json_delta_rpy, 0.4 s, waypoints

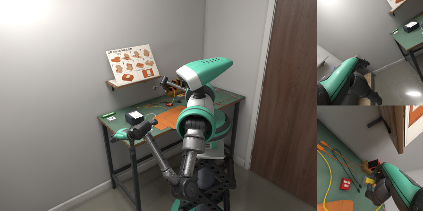R 354 -692 1017, -30 -39 -87, 49 -84 21, 3, tips 17 34 106, 18 60 108, 7 45 63, -10 43 56, -22 42 51. L 370 341 1129, 24 -13 -96, -84 46 -27, 96, tips 15 12 123, 21 -106 124, 4 -106 125, -13 -107 122, -28 -104 102. Base. Camera -18 1197 1763, 22 -88 -42, -97 -22 -4

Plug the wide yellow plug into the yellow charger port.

{"right": {"position": {"x": -77.3, "y": -36.8, "z": 33.4}, "rotation": {"roll": -6.4, "pitch": 28.6, "yaw": 3.7}, "grip": 0.00, "thumb": {"thumb_x": 0.4, "thumb_y": 5.8, "thumb_z": -2.7}, "index": {"index_x": 0.9, "index_y": -5.6, "index_z": -2.8}, "middle": {"middle_x": 0.0, "middle_y": 0.0, "middle_z": 0.4}, "ring": {"ring_x": -0.2, "ring_y": 0.3, "ring_z": 0.0}, "little": {"little_x": 0.6, "little_y": -0.5, "little_z": 0.5}}, "left": {"position": {"x": 0.1, "y": 0.0, "z": 0.0}}, "base": {"forward": -0.1, "left": 0.0, "turn_left": 0.0}}
